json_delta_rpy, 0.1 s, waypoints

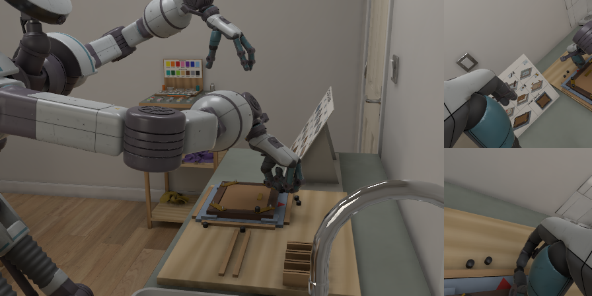R 771 102 68, 3 -1 -100, 87 -50 3, 0, tips 24 43 132, 27 72 134, 9 56 78. L 553 475 371, 0 0 -100, -97 25 0, 119, tips 21 14 152, 30 -130 154, 6 -130 154. Base. Camera 855 -1153 574, -19 94 -29, 98 19 -2

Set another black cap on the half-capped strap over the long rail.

{"right": {"position": {"x": -21.2, "y": -44.1, "z": -1.0}, "rotation": {"roll": 0.0, "pitch": 0.9, "yaw": -0.2}, "thumb": {"thumb_x": 0.9, "thumb_y": 5.9, "thumb_z": -2.3}, "index": {"index_x": 0.9, "index_y": -5.8, "index_z": -2.6}, "middle": {"middle_x": 0.0, "middle_y": 0.0, "middle_z": -0.1}}, "left": {"position": {"x": -0.5, "y": 0.1, "z": -0.3}, "rotation": {"roll": 0.1, "pitch": 0.1, "yaw": 0.0}, "index": {"index_x": 0.0, "index_y": 0.1, "index_z": 0.0}, "middle": {"middle_x": 0.0, "middle_y": 0.1, "middle_z": 0.0}}, "base": {"forward": -0.2, "left": 0.1, "turn_left": 0.0}}
